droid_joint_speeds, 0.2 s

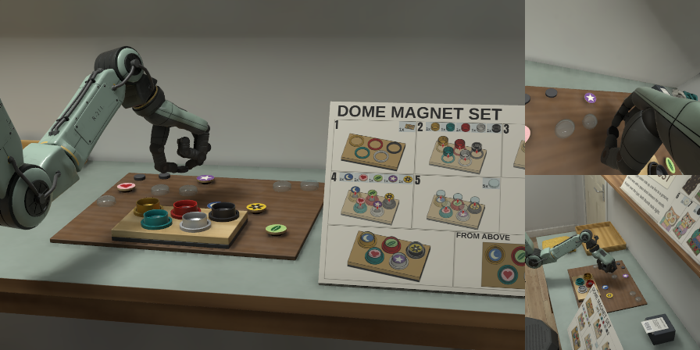R joints 9 16 103 -19 -87 29, 645 -139 73, 1 0 -100, 74 -67 0, 9, tips 22 36 129, 24 74 131, 8 53 77, -13 50 68. Torso joints 632. Base. Camera -882 -771 622, 90 28 -32, 28 -96 -3

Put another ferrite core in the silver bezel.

[0.31, -0.37, 0.58, 0.17, -0.13, -0.32, 1.00, 0.000, 0.000, 0.000, 0.000, 0.000, 0.000, 0.000, 0.000, 0.000, 0.000, 0.007, -0.007, 0.000, 0.000, 0.000, 0.00]
